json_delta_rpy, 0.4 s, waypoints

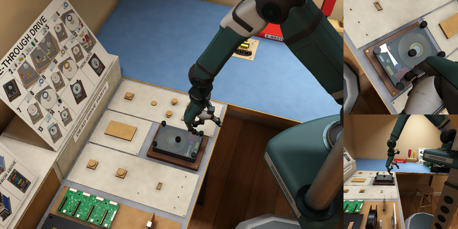R 360 253 88, -22 -56 -80, 29 74 -60, 49, tips 15 4 124, 15 92 125, 7 44 74. Base. Camera -339 606 1145, 59 -19 -79, -31 -95 0

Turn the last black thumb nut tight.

{"arm": {"position": {"x": -13.3, "y": 13.1, "z": -0.9}, "rotation": {"roll": 0.1, "pitch": -0.2, "yaw": -54.5}, "grip": 0.47, "thumb": {"thumb_x": 0.0, "thumb_y": -0.1, "thumb_z": 0.0}, "index": {"index_x": -1.1, "index_y": -9.3, "index_z": -0.1}, "middle": {"middle_x": 0.0, "middle_y": 0.1, "middle_z": -0.6}}, "base": {"forward": -0.2, "left": 0.0, "turn_left": 0.0}}
